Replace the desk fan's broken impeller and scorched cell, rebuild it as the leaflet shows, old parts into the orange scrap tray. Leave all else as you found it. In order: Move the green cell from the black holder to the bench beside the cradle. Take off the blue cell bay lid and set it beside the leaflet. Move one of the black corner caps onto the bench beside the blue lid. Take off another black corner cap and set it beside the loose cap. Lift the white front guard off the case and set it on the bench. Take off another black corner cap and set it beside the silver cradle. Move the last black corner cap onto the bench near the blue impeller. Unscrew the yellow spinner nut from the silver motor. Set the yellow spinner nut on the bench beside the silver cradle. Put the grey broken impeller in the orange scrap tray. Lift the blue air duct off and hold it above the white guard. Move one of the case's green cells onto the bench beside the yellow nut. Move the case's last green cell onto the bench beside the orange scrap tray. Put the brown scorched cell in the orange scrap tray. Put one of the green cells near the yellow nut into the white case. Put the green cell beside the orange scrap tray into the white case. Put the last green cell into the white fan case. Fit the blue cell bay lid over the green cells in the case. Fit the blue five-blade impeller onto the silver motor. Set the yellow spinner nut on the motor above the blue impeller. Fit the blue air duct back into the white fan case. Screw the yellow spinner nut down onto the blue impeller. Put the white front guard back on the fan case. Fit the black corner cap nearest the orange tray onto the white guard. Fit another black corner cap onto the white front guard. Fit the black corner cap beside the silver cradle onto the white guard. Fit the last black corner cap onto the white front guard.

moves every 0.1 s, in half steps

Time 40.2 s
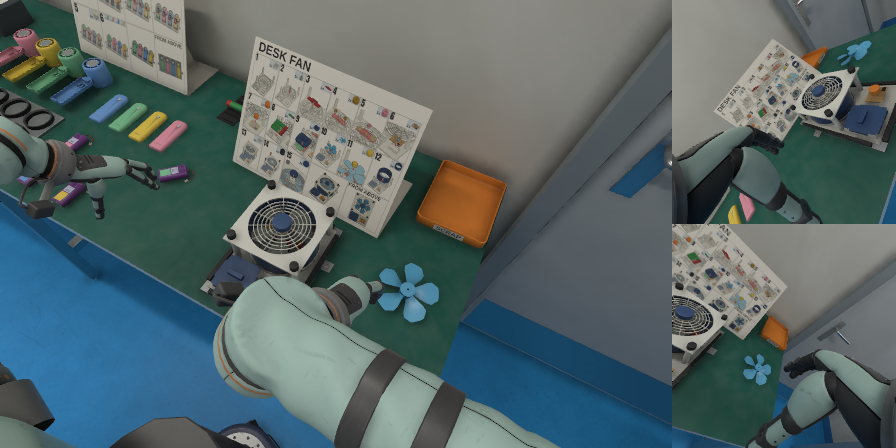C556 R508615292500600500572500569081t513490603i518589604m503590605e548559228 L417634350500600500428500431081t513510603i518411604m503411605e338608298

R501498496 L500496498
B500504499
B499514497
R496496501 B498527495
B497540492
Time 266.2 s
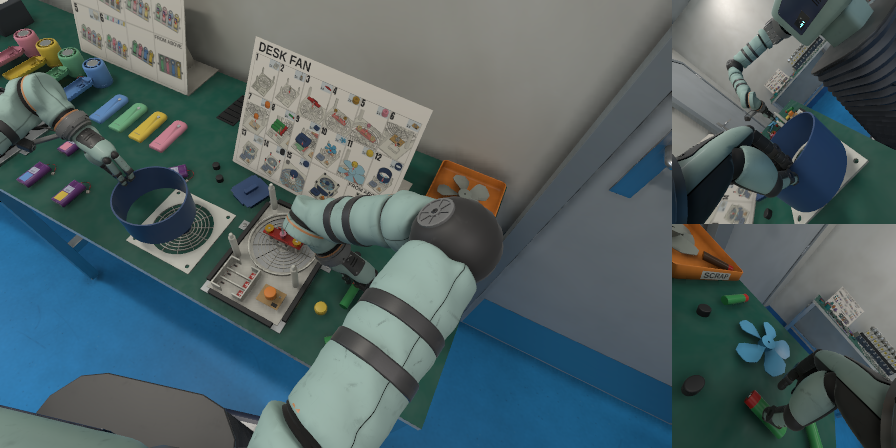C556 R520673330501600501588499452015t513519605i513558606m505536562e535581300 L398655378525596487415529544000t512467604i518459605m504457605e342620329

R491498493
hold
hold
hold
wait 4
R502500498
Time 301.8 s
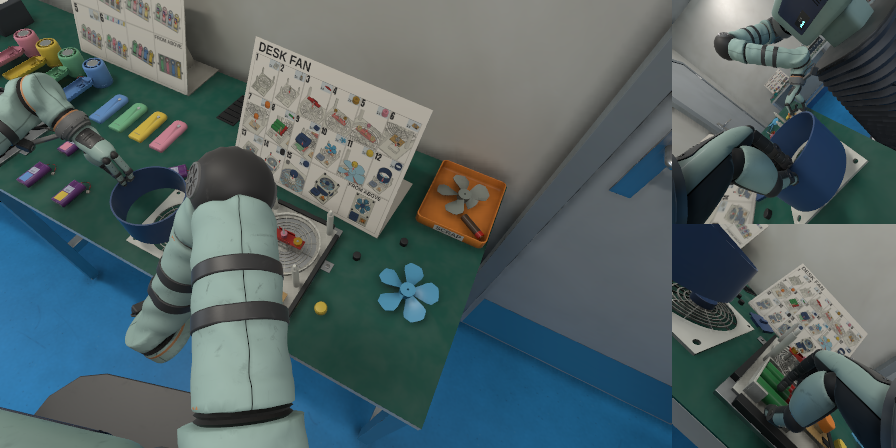C556 R456675329512596527545470584013t513521604i513556605m506536561e477581316 L398655378526596487415529544000t512467604i518459605m504457605e342620329

R502460500t499492501i499513501
R500450498t500500501i500498499
R503454496t501504500i501492499
R501472496
R501488496t501504500i501495500
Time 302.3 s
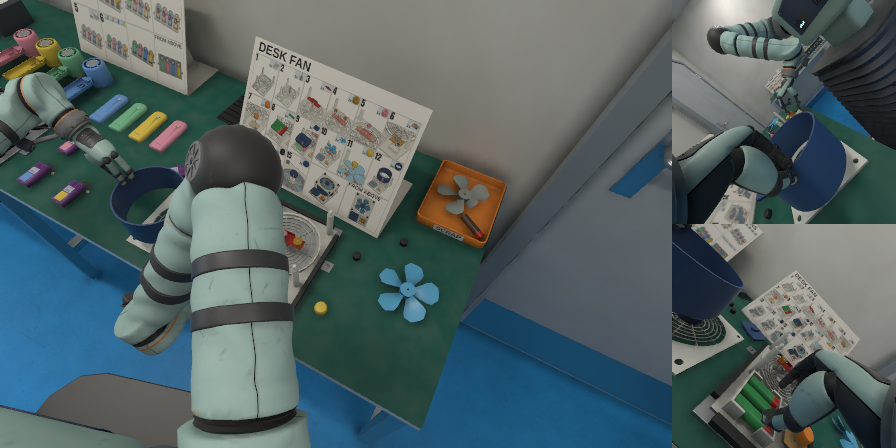C556 R456665329512596527545471584018t512518605i512561606m506536562e480572314 L398655378526596487415529544000t512467604i518459605m504457605e342620329

Rt500502500
hold
hold
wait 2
Ri499501500
Rt500493501i499509501
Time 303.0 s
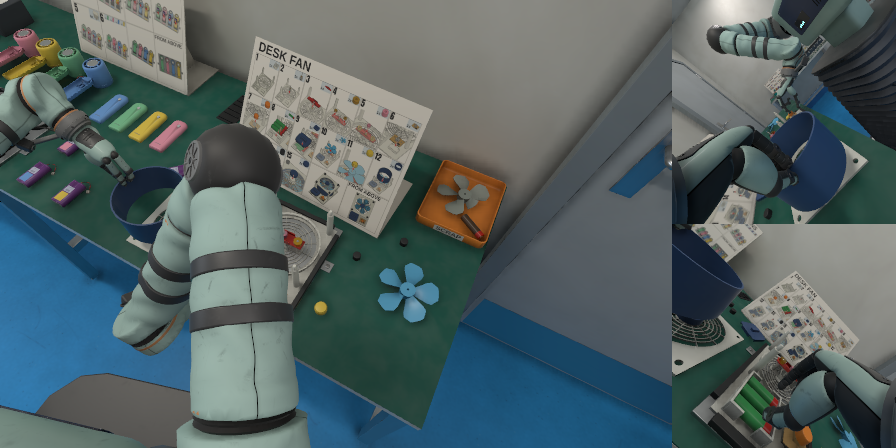C556 R456665329512596527545471584016t513520605i513559606m506536562e480571314 L398655378526596487415529544000t512467604i518459605m504457605e342620329

Rt500482501i499520501
R502498498t500474499i500526499
Rt500476497i501521497
hold
hold
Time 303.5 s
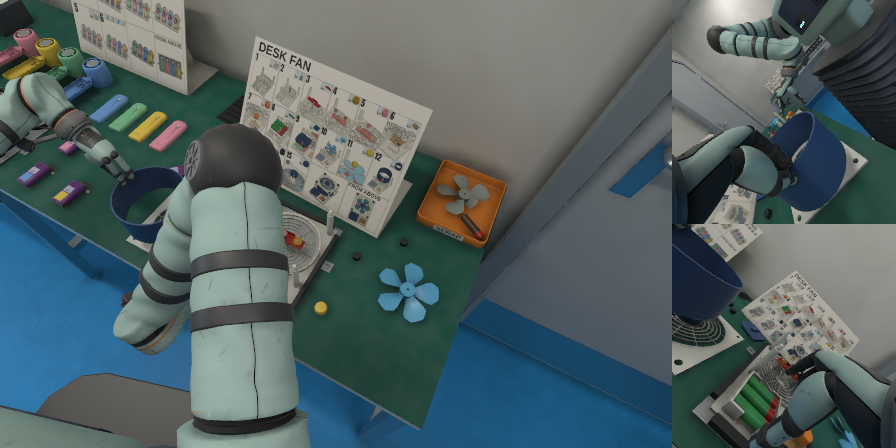C556 R456665329512596527545471584057t512492604i513587605m506536562e480571314 L398655378526596487415529544000t512467604i518459605m504457605e342620329

hold
hold
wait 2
R500496500t500502501i500499500 Lt507463476
R501484508t501509500i500494502e508482497
R503472521498504502500t501514495i500490497e512470490
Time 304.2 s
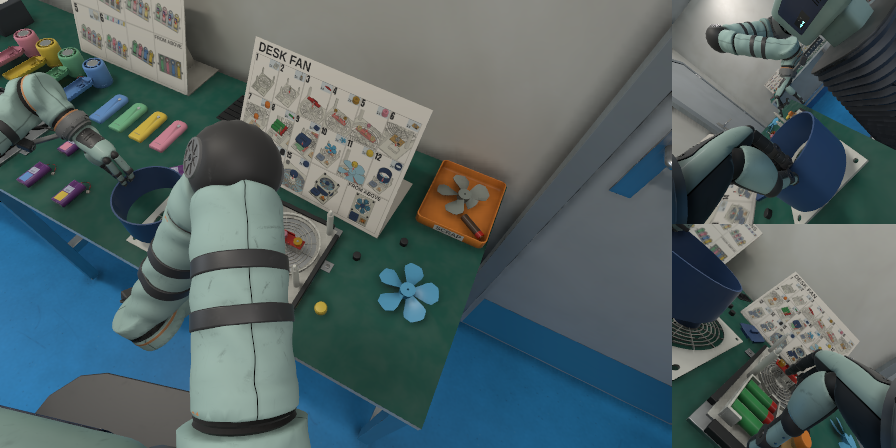C556 R456664330512596527545471584057t512492604i513587604m506536562e480570313 L398655378526596487415529544000t512467604i518459605m504457605e342620329

R504466539495506503500t500515490i500485490e529470492
R502468555493508505500t500512487i500488487e541482496
R504486569491510505500t500506492i500492490
R505508578491512505500t500503498i500499501
R504516583491512507500t500499499i500500498
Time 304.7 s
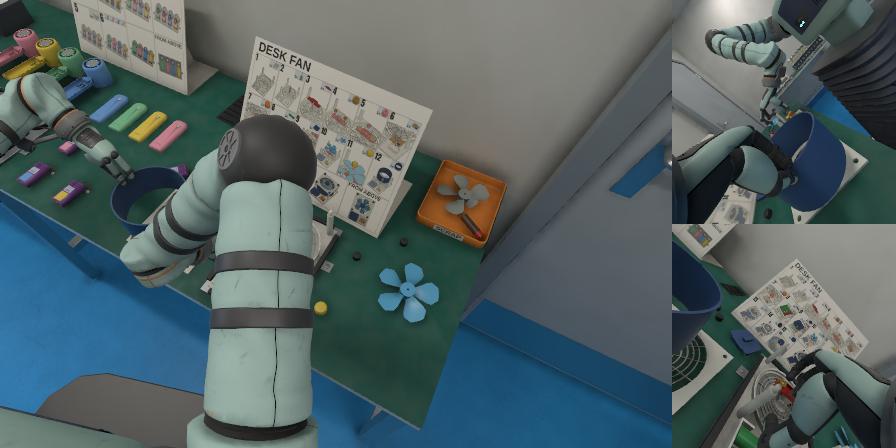C556 R457660347510598519554478582031t513509592i513569594m506536562e488567313 L398655378525596487415529544000t513467604i518459605m504457605e342620329

R504522587491512507500t500501500i500499499
R503524591493512507500t500505499i501494497m500500499
R503524591493514509500t500501499i500500499m500500501
R505524592491514509500t500501500i500500499
R505524592491512507500t500499499
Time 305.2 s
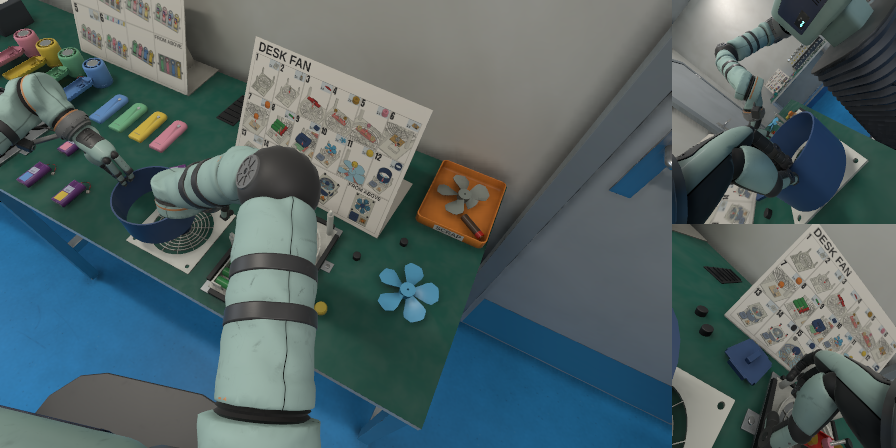C556 R458668375505600506566492574029t513511592i513568592m506536563e490581317 L398655378525596487415528544000t513467604i518459605m504457605e342620329

R503524591493512507500e473588508
R502524587493512507500
R504520569495510505500
R503512547497506504500
R503506523500504502500
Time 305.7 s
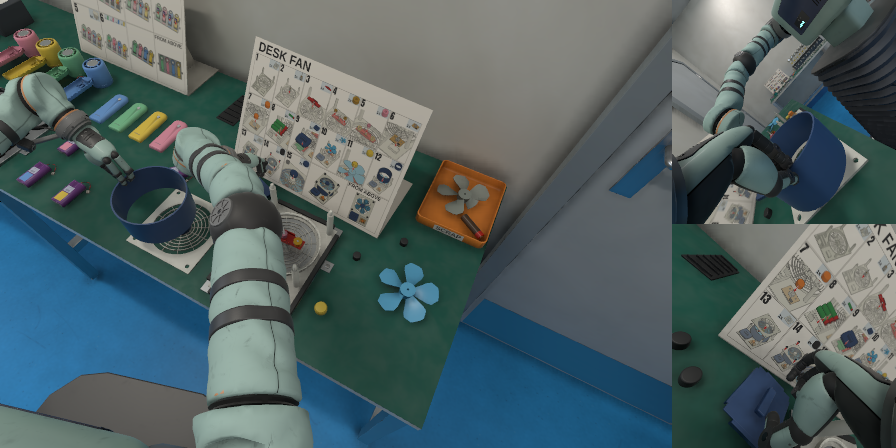C556 R458674394501600499573500568029t513511591i513568592m506536563e477602316 L398655378526596487415529544000t513467604i518459605m504457605e342620329

hold
hold
hold
hold
hold
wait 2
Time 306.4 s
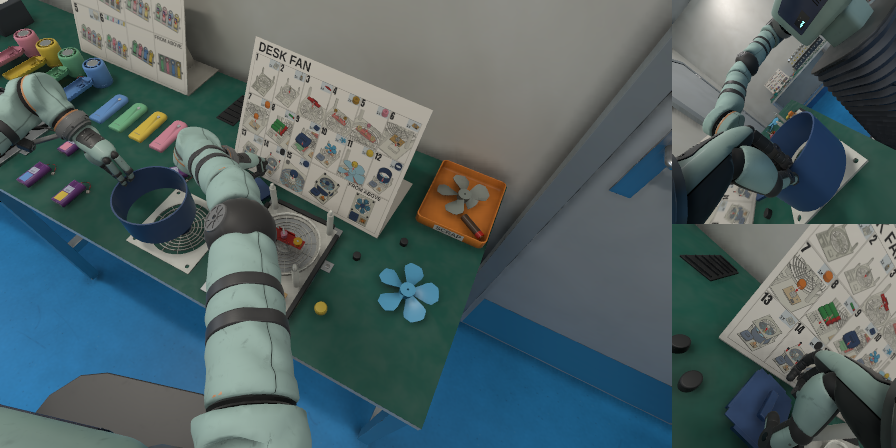C556 R458674394500600500573500568029t513511591i513568592m506536563e475605316 L398655378526596487415529544000t513467604i518459605m504457605e342620329

hold
R503494490
hold
hold
hold
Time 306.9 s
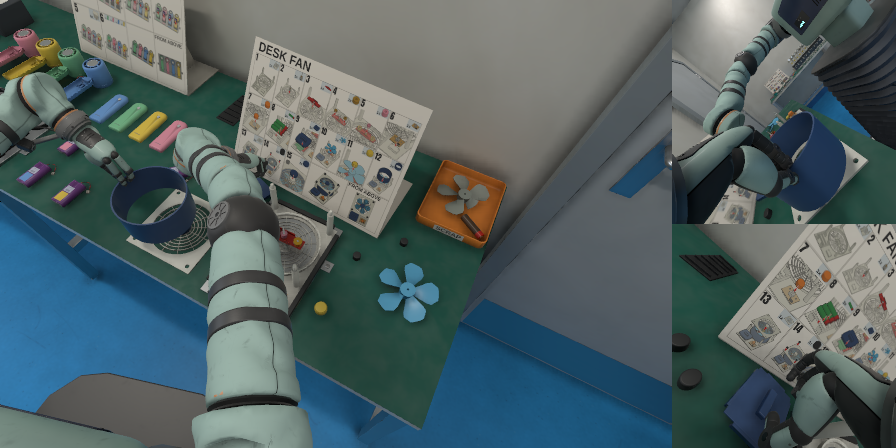C556 R458674394500600500573500568029t513511591i513568592m506536563e476604316 L398655378526596487415529544000t513467604i518459605m504457605e342620329

R503510490
R506526489
R507530491
R505526493502500502500
R503514494
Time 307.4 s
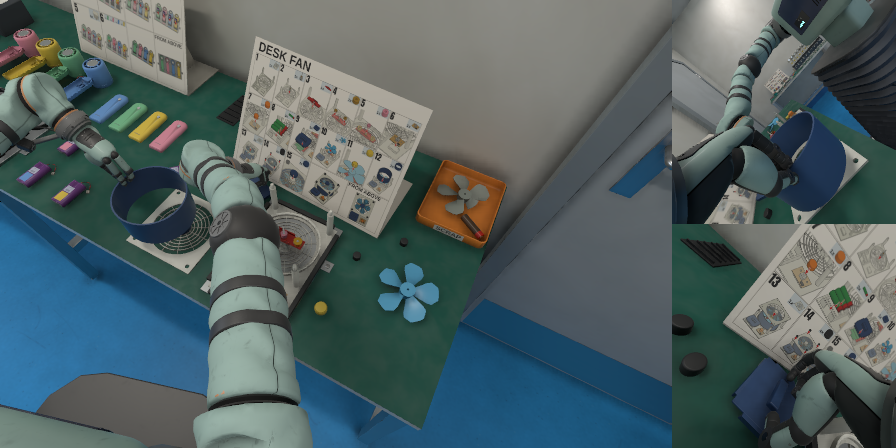C556 R459681393500600500573500568029t513511591i513568592m506536563e476608315 L398655378526596487415529544000t513467604i518459605m504457605e342620329

hold
hold
Rt500503500i500497500
Rt500506500i500495500
hold
Ri501495500
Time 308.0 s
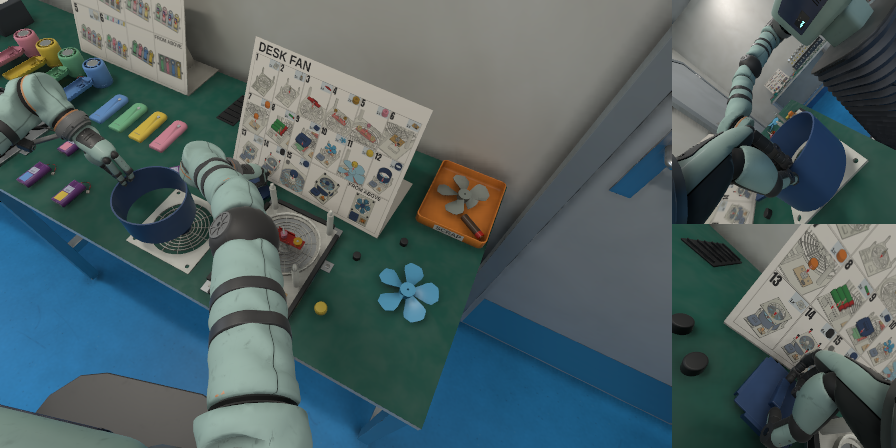C556 R459681393500600500573500568022t513516591i513564592m506536563e476609315 L398655378526596487415529544000t513467604i518459605m504457605e342620329

Ri501495500
Rt500499500i500499500
Rt500503499i501494498m500500498
Rt501511497i502489495m500500497
Rt502516495i503484493
Ri502486494m500500497
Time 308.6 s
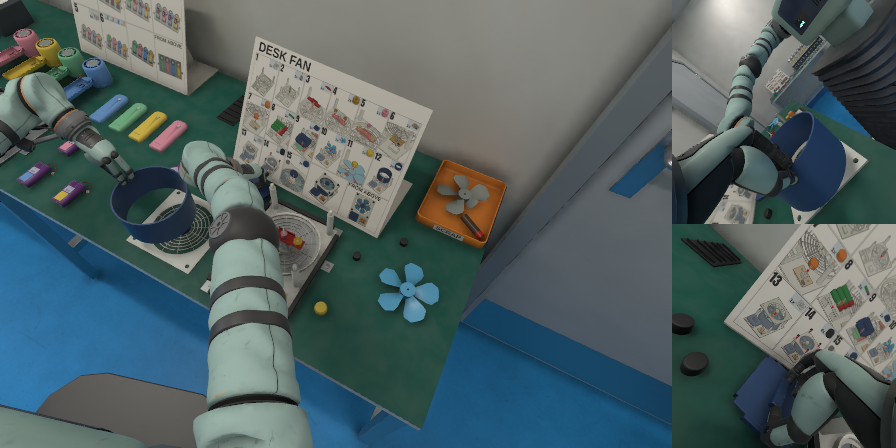C556 R459681393500600500573500568019t513516591i514560591m506536560e476609315 L398655378526596487415529544000t513467604i518459605m504457605e342620329

Rt502518494i503483493m500500497
hold
Ri503483493m500500497
R503492494
R503476494
